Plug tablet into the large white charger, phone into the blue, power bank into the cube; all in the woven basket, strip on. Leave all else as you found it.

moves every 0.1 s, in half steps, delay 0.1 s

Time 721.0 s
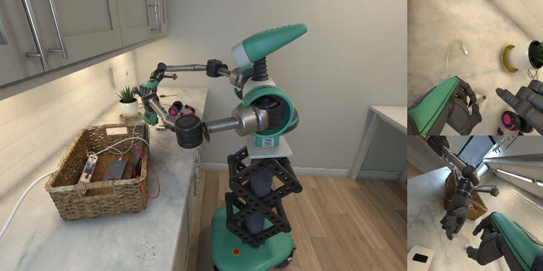C528 R424609544480594472471467410015t515526624i515568625m507544574r490540566l479539560e515574611 L433622537527537589559421515000t518463606i520449608m506455563r490458556l478458551e486591430

R515518513501498497500 L504502489472514520500
R516516510501498497500 L505502491472514520500
R516518510501498497500 L507504490469516519500
R516518510501496497500 L506506489469514519500
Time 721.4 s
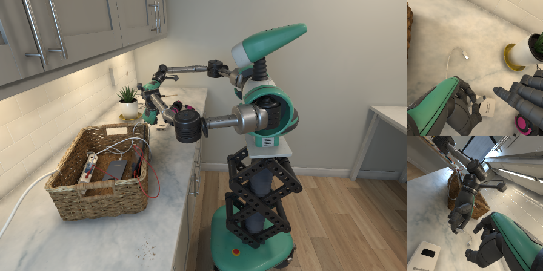C528 R427613546483594472472468410024t515519624i515574625m507544574r490540566l479539560e517575613 L434624534529558576571433523000t518463607i520449608m506455563r490458556l478458551e484585433

R517518512 L504504489472514520500
R516518510501498497500 L505504491472514520500
R516518510501498497500 L507506490472514520500e497470517
R514518511501498497500 L507506490472514520500
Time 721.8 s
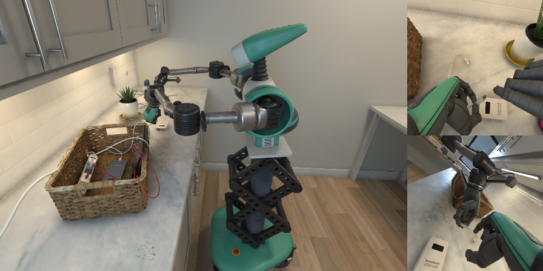C528 R430617548485595472473469409025t515519624i515574625m507544574r490540566l479539560e519577615 L434626531527576559582450528000t517463607i520449608m506455563r490458556l478458551e484579436

R514518511501498497500 L507506490472514520500
R516518510501496497500 L507506492472516520500
R516518510 L507506490472514520500
R514518511501498497500 L507506490470514521500
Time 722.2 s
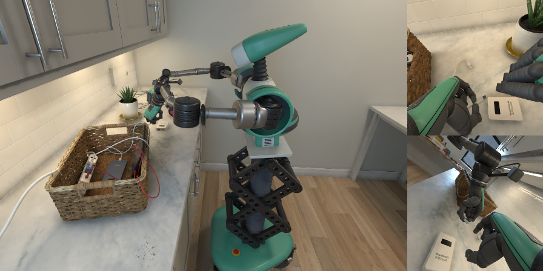C528 R433620550487595473474470408025t515519624i515574625m507544574r490540566l479539560e521578616 L435627529521589541590466527000t517463607i520449608m506455563r490458556l478458551e484576438

R515518513500498496500 L507508492470514521500
R516516510 L507506492472514520500
R516516510501498497500e510498507 L507508492471514518500e503478521
R516518510501496497500e509498505 L507508490471514518500e504474522
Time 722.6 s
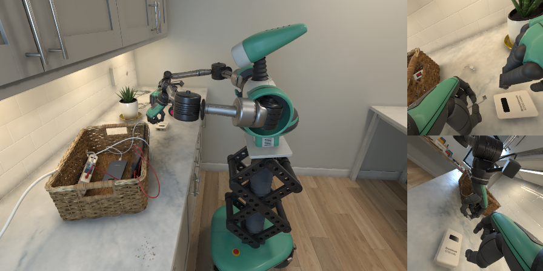C528 R437625553489596472475471408025t515519624i515574625m507544574r490540566l479539560e524579618 L436630526509598517597487522000t517463607i520449608m506455563r490458556l478458551e484571443

R516518510 L508508490472514520500e503480521
R514518511501498497500 L509508491472514520500
R514518511501498497500 L509512491472514520500
R514518511501498497500 L507516492472514520500
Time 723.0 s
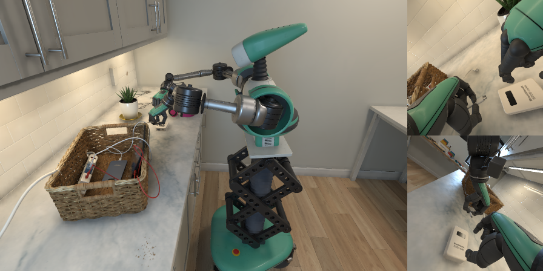C528 R440629555492596473476472407025t515519624i515574625m507544574r490540566l479539560e525580619 L438632523496600495599505513000t517463607i520449608m506455563r490458556l478458551e485567448

R516518510501498497500 L507540492476512515500
R516516510501498497500 L506558495483510510500
R510510507 L503546497490504507500
hold
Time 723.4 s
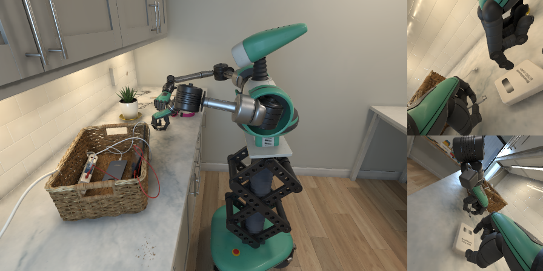C528 R443632558494596473477472407025t515519624i515574625m507544574r490540566l479539560e527581620 L438639521486597481599515503000t517463607i520449608m506455563r490458556l478458551e484569451

L499500498500500500500
L501498497
hold
hold
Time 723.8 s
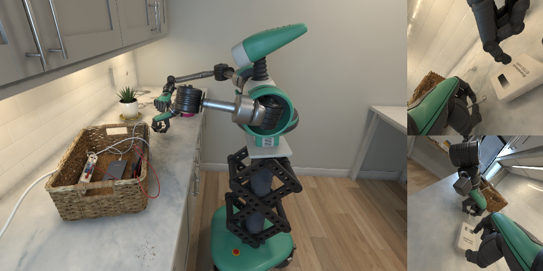C528 R443633558494596473477472407025t515519624i515574625m507544574r490540566l479539560e527581620 L438641521484597480599517503000t517463607i520449608m506455563r490458556l478458551e484570452

hold
hold
R500502500500498500500 L500500500
R499516498498498501500 L502504504501498497500
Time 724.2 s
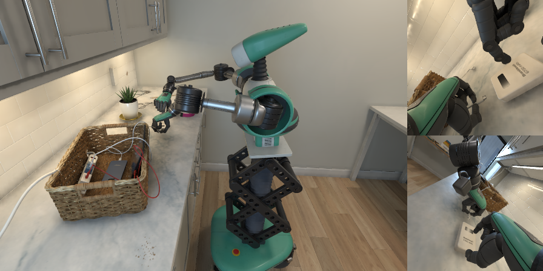C528 R443633558494596473477472407025t515519624i515574625m507544574r490540566l479539560e527581620 L438641521484597480599517503000t517463607i520449608m506455563r490458556l478458551e484570452

R497532499498498501500 L501510506502498495500e501502511
R497534499498498501500 L502512508502498495500
R499528498 L501510506
R499516494 L502508504501498497500
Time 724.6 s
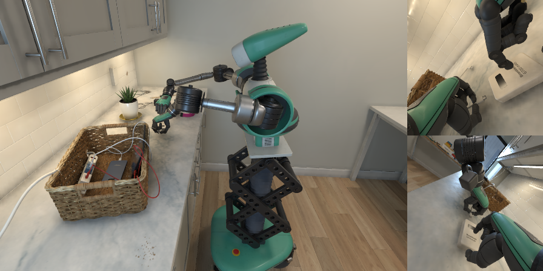C528 R443638558494596472479471407025t515519624i515574625m507544574r490540566l479539560e526584619 L439643522488597481599513504000t517463607i520449608m506455563r490458556l478458551e484571454

R499508489 L502504499502498495500
R500510491 L500502500
R500516496 L501502502
R500520500 L502502504
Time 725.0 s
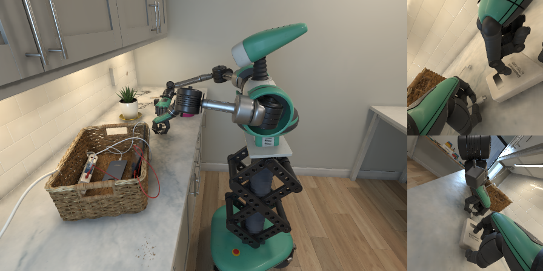C528 R443641556494596472479471407025t515519624i515574625m507544574r490540566l479539560e525584619 L439644523490598481599511505000t517463607i520449608m506455563r490458556l478458551e484572454

R500524500 L502502504
R500524500
hold
hold
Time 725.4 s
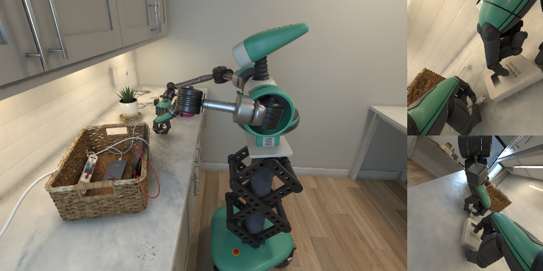C528 R443642556493595470479469407025t515519624i515575625m507544574r490540566l479539560e525585619 L440645523490598481599511505000t517463607i520449608m506455563r490458556l478458551e484572454

Ri500499501
Ri500499501
hold
Ri500499501 L493502499
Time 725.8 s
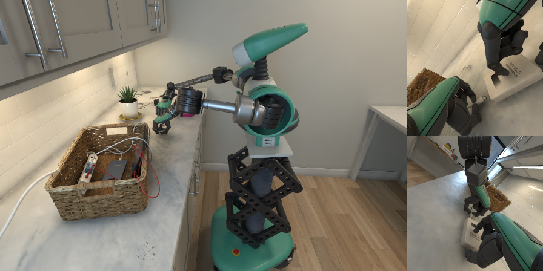C528 R443642556493595470479469407025t515519624i515575625m507544574r490540566l479539560e525585619 L439645523490598481599511505000t517463607i520449608m506455563r490458556l478458551e484572454

hold
hold
Ri500499501
hold
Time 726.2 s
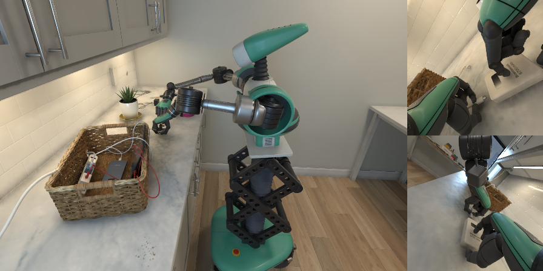C528 R443642556493595469479469407025t515519624i515574625m507544574r490540566l479539560e525585619 L439645523490598481599511505000t517463607i520449608m506455563r490458556l478458551e484573454

hold
L497500503499502503500
L499500507500504504500
Ri500499500 L500502509
L497502508501502502500
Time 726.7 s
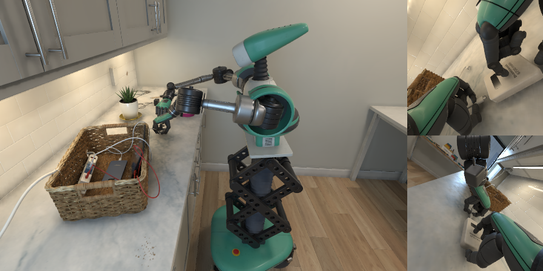C528 R443641556493595469479469407025t515519624i515574626m507544574r490540566l479539560e525585619 L439645524488597481599513504000t517463607i520449608m506455563r490458556l478458551e484572455

L496502506
L498502505
L498502505
L497500503
